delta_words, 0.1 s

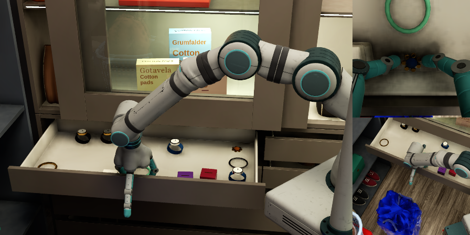R -145 1001 1381, 2 99 14, 79 7 -61, 115, tips 0 -33 179, 29 16 179, -118 68 160. Camera 1017, -1 48 88, 100 1 0

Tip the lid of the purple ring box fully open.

R right 6 near 1 tipaway 0 open 1t500500499i501499500m500500500
